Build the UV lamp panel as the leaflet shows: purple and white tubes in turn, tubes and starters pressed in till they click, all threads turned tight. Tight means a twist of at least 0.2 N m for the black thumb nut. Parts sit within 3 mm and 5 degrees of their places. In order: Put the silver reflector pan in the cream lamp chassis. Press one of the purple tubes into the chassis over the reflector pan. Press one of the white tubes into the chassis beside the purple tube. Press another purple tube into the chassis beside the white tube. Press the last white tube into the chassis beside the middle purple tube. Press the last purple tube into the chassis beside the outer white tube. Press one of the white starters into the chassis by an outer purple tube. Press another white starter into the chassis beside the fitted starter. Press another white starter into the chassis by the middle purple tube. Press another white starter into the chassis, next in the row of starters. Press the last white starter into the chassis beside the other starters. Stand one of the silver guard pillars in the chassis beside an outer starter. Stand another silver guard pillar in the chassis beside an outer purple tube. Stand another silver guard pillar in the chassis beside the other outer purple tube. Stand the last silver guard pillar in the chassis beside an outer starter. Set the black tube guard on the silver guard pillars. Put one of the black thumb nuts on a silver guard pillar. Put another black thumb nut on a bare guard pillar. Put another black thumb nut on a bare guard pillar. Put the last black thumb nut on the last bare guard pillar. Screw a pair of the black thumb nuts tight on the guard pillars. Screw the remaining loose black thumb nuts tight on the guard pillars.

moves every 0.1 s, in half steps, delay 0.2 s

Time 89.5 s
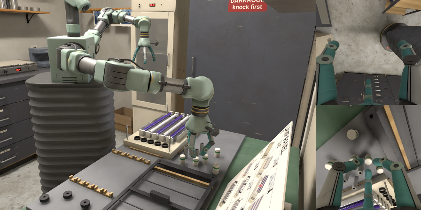C518 R536612456500600500400500505027t500478647i518511646m481511647e467541451 L477557673500600500510500400142t500582647i571459647m429459647e412486700

hold
hold
R498512501
R497526499
R496534499
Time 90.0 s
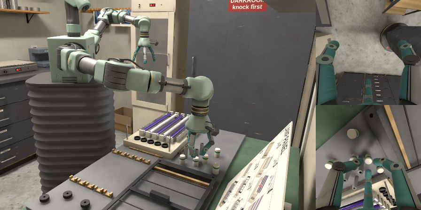C518 R536613457500600500400500505027t500478647i518511646m481511647e467541451 L477557673500600500510500400142t500582647i571459647m429459647e412486700

R496528499
R496516501
hold
hold
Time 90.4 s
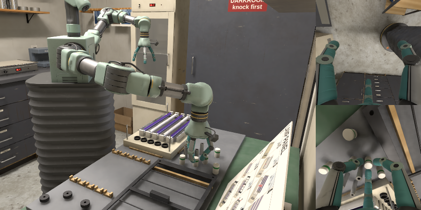C518 R536618456500600500400500505027t500478647i518511646m481511647e467544451 L477557673500600500510500400142t500582647i571459647m429459647e412486700

hold
Rt500506500i497498501m505498500
hold
Rt500506500i496497500m505497500
Rt500506500i495497500m505497500
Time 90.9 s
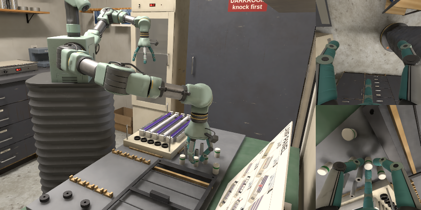C518 R536618457500600500400500505021t500482647i517510647m484510647e467544451 L477557673500600500510500400142t500582647i571459647m429459647e412486700

Rt500501499i499499499m501499499
Rt500510495i487493493m513493493
Rt500519489i476486484m524486484
Rt500525484i469482476m531482476
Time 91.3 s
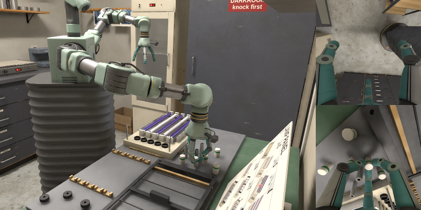C518 R536618456500600500400500505017t500484647i515509647m486508647e467544451 L477557674500600500510500400142t500582647i571459647m429459647e412486700

R498490501t500524485i470483477m530483477
R498478501
R494454502
R491430505i471482478
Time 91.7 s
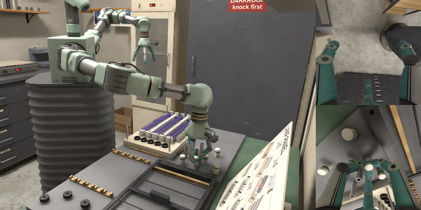C518 R536617456500600500400500505014t500486646i514509646m487508646e467543451 L477557673500600500510500400142t500582647i571459647m429459647e412486700

R479406514
R464392525
R442394539
R420408555
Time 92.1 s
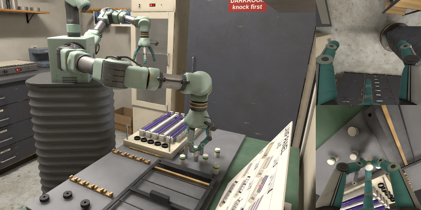C518 R533603458500600500400500505014t500486646i514509646m487508646e463536447 L477557673500600500510500400142t500582647i571459647m429459647e412486700

R399432569501500502500
R386456580
R379476584
R374490588
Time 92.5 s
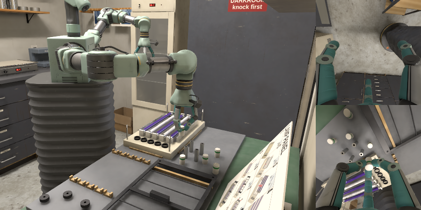C518 R515589471500600499400500505014t500486646i514509646m487508646e453531440 L477557674500600500510500400142t500582647i571459647m429459647e412486700

R372502589
R372514589
R381530584
R396546572
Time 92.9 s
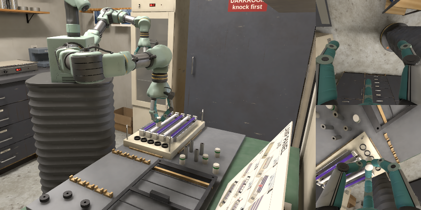C518 R496589485500600499400500505014t500486646i514509646m487508646e445532436 L477557674500600500510500400142t500582647i571459647m429459647e413486699

R420560555
R445568538
R467564522e510520505
R482554510
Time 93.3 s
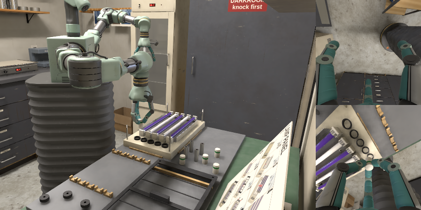C518 R480599495500600499400500505014t500486646i514509646m487508646e445536435 L477557674500600500510500400142t500582647i571459647m429459647e413486699

R491534505
hold
hold
hold
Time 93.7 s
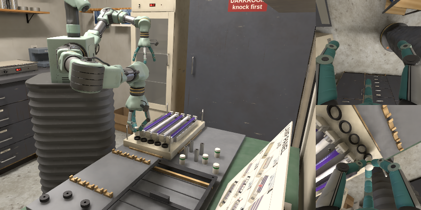C518 R478607497499600500400499505014t500486646i514509646m487508646e446538436 L477557674500600500510500400142t500582647i571459647m429459647e413486699

R497500499502500499500
R501502497508500499500
R502506495515500499500
R502508495518500498500
R498510494516500497500
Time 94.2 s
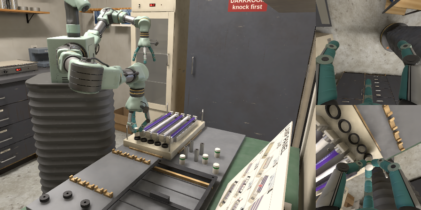C518 R479607497499600504400499505014t500486646i514509646m487508646e443539435 L477557674500600500510500400142t500582647i571459647m429459647e413486699

R496508495511500496500
R494504496t500522487m530484477
R497502497
R497500497498500501500
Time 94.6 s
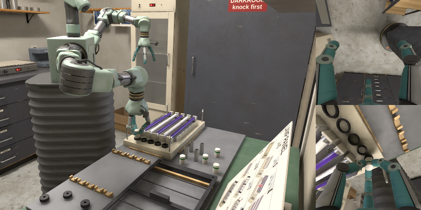C518 R479609496501599512400501505014t500486646i514509646m487508646e438540432 L477557673500600500510500400142t500582647i571459647m429459647e413486699

R497500499494500502500
R499500503489500506500
R499502504486500509500
R502504506486500509500
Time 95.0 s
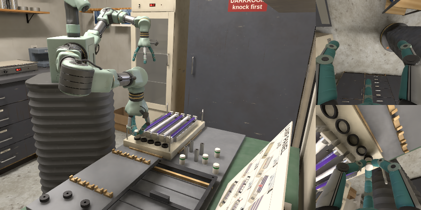C518 R478609496500600509400500505014t500486646i514508646m487508646e440540433 L477557674500600500510500400142t500582647i571459647m429459647e413486699

R502504506487500506500
R501504504
R499506503
R498508501
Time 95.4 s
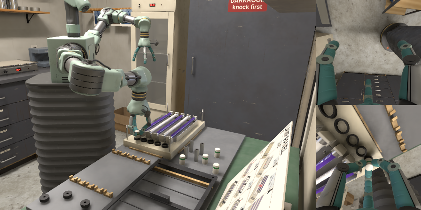C518 R479610497495600502400495505014t500486646i514508646m487508646e446540436 L478557674500600500510500400142t500582647i571459647m429459647e413486699

R497512499
R497516499
R497518499
R497518499
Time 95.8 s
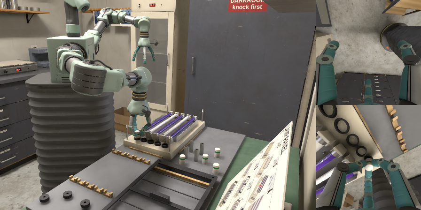C518 R479611497496600501400496505014t500486646i514508646m487508646e447540436 L477557674500600500510500400142t500582647i571459647m429459647e413486699

R497514499t500523486m528483478
R497510499
R497504499
R497500499
R497498499
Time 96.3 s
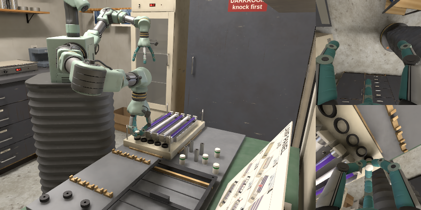C518 R479611497496600501400496505014t500487645i514509646m487508646e447541436 L477557674500600500510500400142t500582647i571459647m429459647e413486699

hold
hold
Rt500519489i476485483m524486483
R497498499t500507497i490494495m510494495
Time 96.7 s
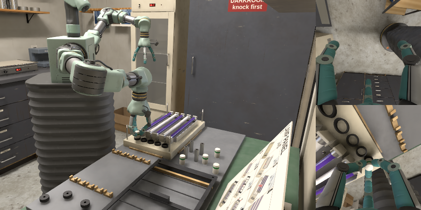C518 R479611497495600501400495505014t500486645i514509646m487508646e447540436 L477557674500600500510500400142t500582647i571459647m429459647e413486699

R497496499t500499500i501500500m499500500
R497494499t500498500i502501500m499501500
R498486501t500497500i502501500m498501500
R499472498t500497500i503502500m498502500
R503448497
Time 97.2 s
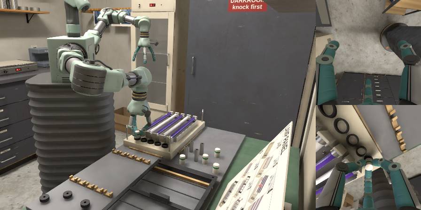C518 R479610497495600501400495505020t500483646i516510646m484509647e446540436 L477557674500600500510500400142t500582647i571459647m429459647e413486699

R508430493i501501500
R521422482t500498500i501500500m498501500
R538428468t500498500
R561446449499500498500t500498500
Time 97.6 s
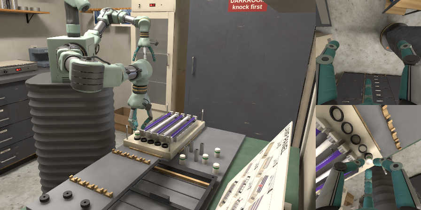C518 R481600496496600501400496505024t500481646i518511646m483510647e445537435 L477557674500600500510500400142t500582647i571459647m429459647e413486699

R579466434t500498500
R595484420499500496500m499500500
R604492411e518488511
R608498408499500496500e529488515
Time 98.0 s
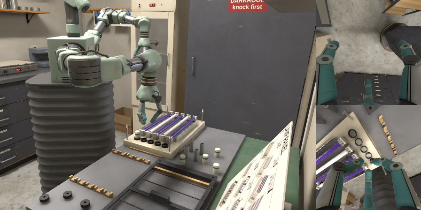C518 R494593485496600502400496505027t500478646i518511646m482511647e445534435 L477557674500600500510500400142t500582647i571459647m429459647e413486699

R608500409499500496500
R600510416496500495500
R587522427
R567544443
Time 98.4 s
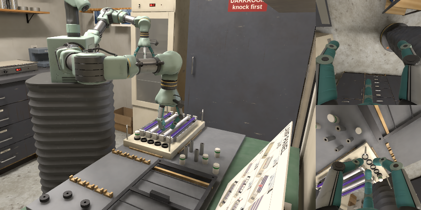C518 R513593469498600501400498505027t500478646i518511646m481511647e450532438 L477557673500600500510500400142t500582647i571459647m429459647e413486699

R548562460499500496500
R528572476
R513568489
R503554497
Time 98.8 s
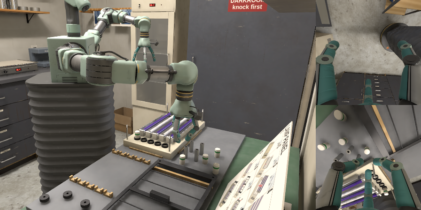C518 R523603460499600501400499505027t500478646i518511646m481511647e456536442 L478557673500600500510500400142t500582647i571459647m429459647e412486700

R498540501
R498520501
hold
R498498501
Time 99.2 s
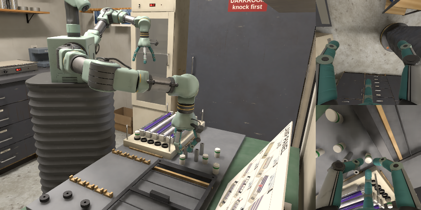C518 R524612460500600500400500505027t500478646i518511646m481511647e457539442 L477557673500600500510500400142t500582647i571459647m429459647e412486700

R496498501
hold
R496500501
R497512499
R497524499
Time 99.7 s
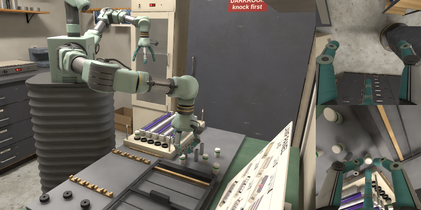C518 R524612460500600500400500505027t500478646i518511646m481511647e457540442 L477557673500600500510500400142t500582647i571459647m429459647e412486700

R497530499
R498526501
R496516501
hold
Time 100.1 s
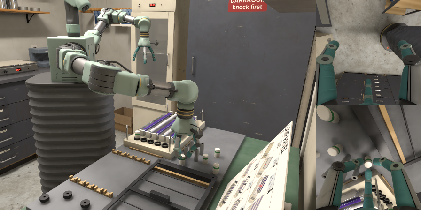C518 R524617460499600500400499505027t500478646i518511646m481511647e457542443 L477557673500600500510500400142t500582647i571459647m429459647e412486700

hold
R498498501
hold
Rt500503500i497498500m504498500
Rt500504500i496498500
Ri496498500m504498500
